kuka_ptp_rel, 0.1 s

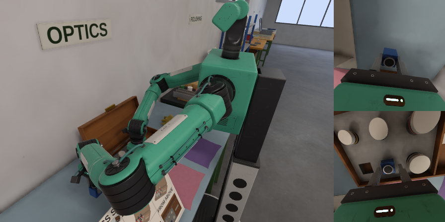R joints 67 -3 -105 87 -114 76 -75, 422 150 66, 1 0 -100, -16 -99 -1, 50. L joints 66 72 -93 108 -106 67 -59, 479 425 118, 0 -1 -100, 99 -15 0, 39. Torso joints 776. Base. Camera 46 898 829, 25 -84 -48, -95 -32 6

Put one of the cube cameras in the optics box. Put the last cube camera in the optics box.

R: PTP_REL {A1 1.42, A2 1.63, A3 0.82, A4 2.93, A5 0.88, A6 1.09, A7 0.66}
L: GRIP(29.4)
